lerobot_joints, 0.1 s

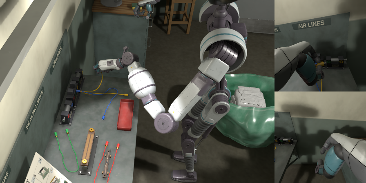R joints 53 103 -52 128 76 -35 62, 517 -426 331, 11 43 -90, 97 -25 0, 11, tips 24 36 134, 26 81 135, 9 54 93. L joints 39 27 -41 116 0 -80 79, 705 61 191, 38 -30 -88, -87 -43 -24, 0, tips 25 -45 132, 27 -73 134, 9 -56 78. Torso joints 554. Base. Camera 327 1558 1464, 7 -73 -68, -99 -14 5
{"right_j1.pos": 52.9, "right_j2.pos": 102.5, "right_j3.pos": -52.4, "right_j4.pos": 128.2, "right_j5.pos": 76.0, "right_j6.pos": -35.0, "right_j7.pos": 61.8, "right_grip.pos": 9, "right_thumb_x.pos": 24.4, "right_thumb_y.pos": 36.4, "right_thumb_z.pos": 133.5, "right_index_x.pos": 25.9, "right_index_y.pos": 80.8, "right_index_z.pos": 135.1, "right_middle_x.pos": 8.5, "right_middle_y.pos": 54.0, "right_middle_z.pos": 93.0, "left_j1.pos": 39.1, "left_j2.pos": 27.0, "left_j3.pos": -40.6, "left_j4.pos": 116.4, "left_j5.pos": -0.4, "left_j6.pos": -79.6, "left_j7.pos": 78.9, "left_grip.pos": 0, "left_thumb_x.pos": 25.2, "left_thumb_y.pos": -45.5, "left_thumb_z.pos": 131.9, "left_index_x.pos": 27.1, "left_index_y.pos": -72.6, "left_index_z.pos": 134.0, "left_middle_x.pos": 8.7, "left_middle_y.pos": -55.8, "left_middle_z.pos": 78.0, "t1.pos": 554.1, "forward.pos": 0.0, "left.pos": 0.0, "turn_left.pos": 0.0}

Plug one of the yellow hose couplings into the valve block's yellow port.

{"right_j1.pos": 52.8, "right_j2.pos": 102.4, "right_j3.pos": -52.4, "right_j4.pos": 128.1, "right_j5.pos": 76.0, "right_j6.pos": -34.9, "right_j7.pos": 61.8, "right_grip.pos": 9, "right_thumb_x.pos": 24.5, "right_thumb_y.pos": 36.3, "right_thumb_z.pos": 133.6, "right_index_x.pos": 26.0, "right_index_y.pos": 80.4, "right_index_z.pos": 135.7, "right_middle_x.pos": 8.5, "right_middle_y.pos": 54.2, "right_middle_z.pos": 92.4, "left_j1.pos": 38.8, "left_j2.pos": 21.0, "left_j3.pos": -42.4, "left_j4.pos": 111.3, "left_j5.pos": -14.4, "left_j6.pos": -88.5, "left_j7.pos": 86.7, "left_grip.pos": 0, "left_thumb_x.pos": 29.9, "left_thumb_y.pos": -70.8, "left_thumb_z.pos": 116.0, "left_index_x.pos": 32.2, "left_index_y.pos": -49.4, "left_index_z.pos": 118.8, "left_middle_x.pos": 8.7, "left_middle_y.pos": -55.8, "left_middle_z.pos": 78.1, "t1.pos": 554.5, "forward.pos": 0.0, "left.pos": 0.0, "turn_left.pos": 0.0}
